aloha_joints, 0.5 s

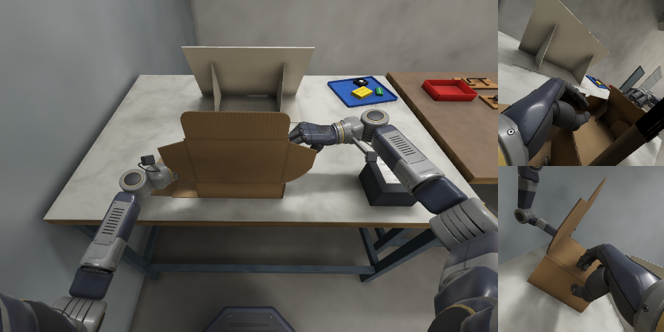R joints 41 64 -73 54 138 -85 -91, 528 -111 870, -7 65 -76, -6 75 65, 36, tips 15 20 124, 23 71 124, 6 71 123, -10 40 66, -21 39 59. L joints 57 28 -64 81 107 -49 -9, 543 84 850, 0 -97 -22, -98 4 -20, 8, tips 18 -33 124, 24 -54 125, 7 -57 126, -9 -40 65, -22 -40 58. Torso joints 470. Base. Head 0 50. Camera 109 -2 1327, 64 0 -77, 0 -100 0
[0.996, 0.491, -1.113, 1.412, 1.875, -0.849, -0.163, 0.08, 0.018, -0.033, 0.124, 0.024, -0.054, 0.125, 0.007, -0.057, 0.126, -0.009, -0.040, 0.065, -0.022, -0.040, 0.058, 0.710, 1.123, -1.275, 0.948, 2.401, -1.478, -1.584, 0.38, 0.015, 0.020, 0.124, 0.023, 0.071, 0.124, 0.006, 0.071, 0.123, -0.010, 0.040, 0.066, -0.021, 0.039, 0.059, 0.470, 0.000, 0.000, 0.000, 0.002, 0.871]

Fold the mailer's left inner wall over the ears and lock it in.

[0.990, 0.478, -1.108, 1.394, 1.891, -0.856, -0.182, 0.10, 0.015, -0.031, 0.124, 0.024, -0.054, 0.125, 0.006, -0.055, 0.125, -0.010, -0.041, 0.065, -0.021, -0.040, 0.058, 0.676, 1.155, -1.306, 1.002, 2.331, -1.404, -1.521, 0.50, 0.015, 0.018, 0.124, 0.024, 0.077, 0.126, 0.006, 0.083, 0.127, -0.010, 0.040, 0.066, -0.021, 0.039, 0.060, 0.469, 0.000, 0.000, 0.000, 0.002, 0.870]
